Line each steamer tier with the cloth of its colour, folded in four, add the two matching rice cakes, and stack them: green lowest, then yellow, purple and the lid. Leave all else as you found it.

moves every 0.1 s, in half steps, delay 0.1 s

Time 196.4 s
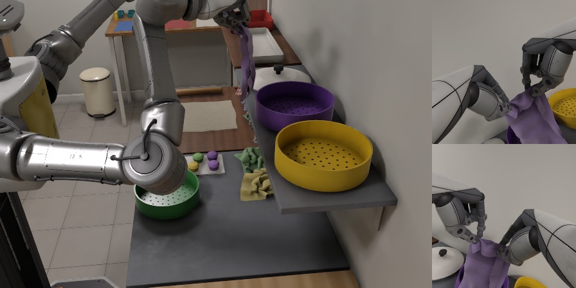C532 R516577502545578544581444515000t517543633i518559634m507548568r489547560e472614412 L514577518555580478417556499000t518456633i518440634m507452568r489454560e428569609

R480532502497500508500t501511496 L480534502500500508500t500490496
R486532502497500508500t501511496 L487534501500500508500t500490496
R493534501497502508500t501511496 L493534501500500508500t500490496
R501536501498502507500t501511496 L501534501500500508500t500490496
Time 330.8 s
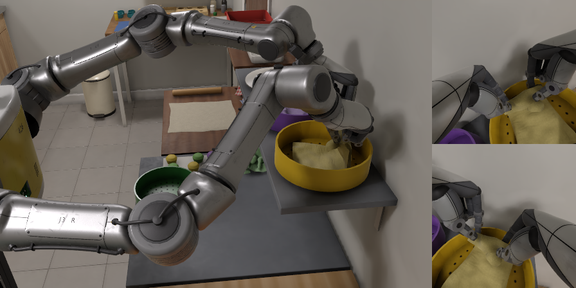C532 R570623447503590544600496501000t517542634i518559635m507548570r489546562e479620376 L570619464502597477400504506000t518455634i518440635m507451568r489453560e460581510

R497498500i501495499 Lt501486495
Lt501487495
R492500500500500503500t500505498 L487500501500500503500t501487495
R482506500498498510500t501506498i501494498 L476504500501498510500t501486495
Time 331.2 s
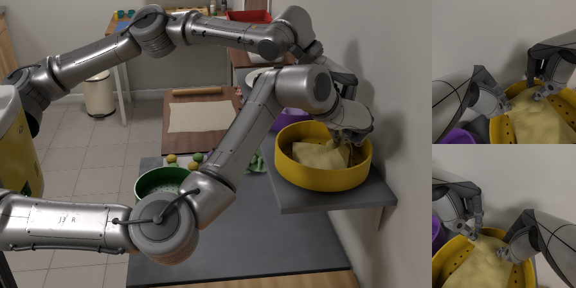C532 R570623447503590544600496501000t517542634i518559635m507548570r489546562e479620376 L570619464502597477400503506000t518455634i518440635m507451568r489453560e460581510

R474510502496496517500 L465510500502496517500t501486495
R470512500496494520500 L462516499503494519500t501486495
R470516500496494517500 L460518501500494518500t501486495
R467518500495494515500t500506498 L459522502498494515500t501486495
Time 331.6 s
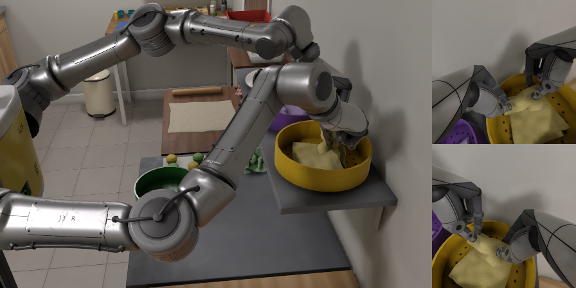C532 R565625447493590542600507504000t517542634i518558635m507548570r489546562e479619376 L565622464493597478400493503000t518455634i518440635m507451568r489453560e460580510

R469520501495494515500t500506498 L459526502496494514500t501486495
R473520503495492515500t501507498 L464526502495494515500t501486495
R480518502495494512500t501506498 L473524503496494514500t501486495
R490514501495496507500 L486522502497498508500t501487495
